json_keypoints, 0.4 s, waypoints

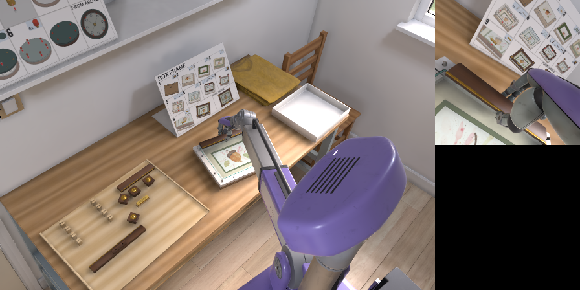R 808 -315 48, 3 2 -100, 100 -9 3, 27, tips 16 24 122, 23 66 123, 6 66 123, -7 28 64, -17 31 57. Base. Camera -173 553 1390, 52 -44 -73, -60 -80 6
{"arm": {"points": [804.7, -317.1, 168.3, 784.9, -312.7, 47.7, 831.5, -317.0, 49.0], "thumb": [15.5, 24.5, 122.2], "index": [23.4, 66.4, 123.4], "middle": [5.8, 66.0, 123.2], "ring": [-7.5, 28.5, 64.2], "little": [-16.9, 30.9, 56.6]}, "base": [0.0, 0.0, 0.000]}

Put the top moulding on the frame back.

{"arm": {"points": [804.5, -317.2, 168.1, 780.2, -312.5, 47.5, 835.7, -317.6, 49.0], "thumb": [15.6, 18.4, 122.1], "index": [23.3, 73.5, 123.5], "middle": [5.8, 72.3, 123.3], "ring": [-7.7, 28.5, 64.9], "little": [-16.8, 30.9, 57.3]}}
